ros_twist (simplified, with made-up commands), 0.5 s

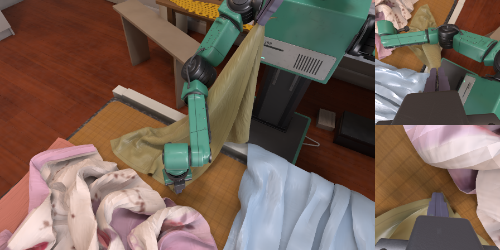R 561 -152 14, 0 0 -100, 71 -70 0, 0. L 280 -90 502, 9 -33 -94, -85 -51 10, 3. Camera 801 29 766, -52 -32 -79, -52 85 0

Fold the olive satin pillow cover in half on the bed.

right_twist: {linear: {x: -0.006, y: 0.077, z: 0.000}, angular: {x: 0.00, y: 0.00, z: 0.00}}
right_gripper: {position: 0.000}
left_twist: {linear: {x: 0.000, y: 0.000, z: 0.000}, angular: {x: 0.00, y: 0.00, z: 0.00}}
left_gripper: {position: 0.004}
